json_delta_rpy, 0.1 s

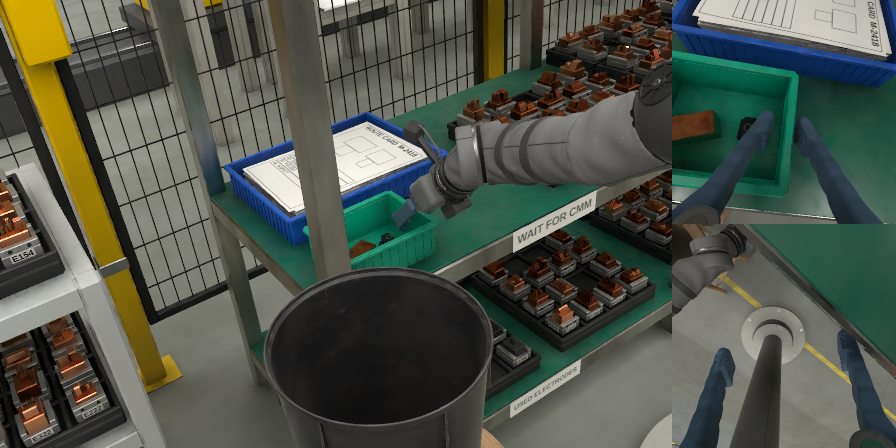R 416 0 1025, 0 0 -100, 38 -93 0, 124. L 654 110 595, 62 -33 -71, -47 -88 0, 26. Camera 215 961 1207, 48 -69 -54, -86 -50 -13

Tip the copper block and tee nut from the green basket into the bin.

{"left": {"grip": 0.00}}
